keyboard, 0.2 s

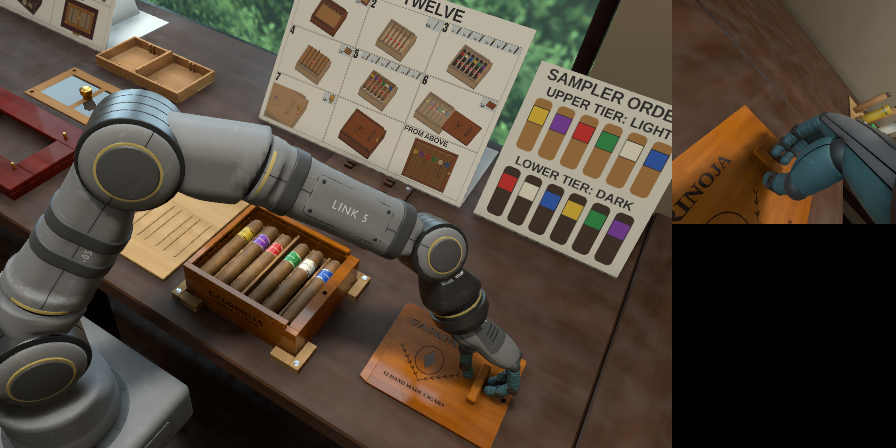R 234 640 382, 0 100 0, 85 0 -52, 18, tips 13 24 104, 20 54 105, 5 55 105. Base. Camera 656, 6 71 71, 100 -8 0

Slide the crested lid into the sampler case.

> f1 s1 x8 thumb 0 2 0 index 0 -2 0 middle 0 -3 0
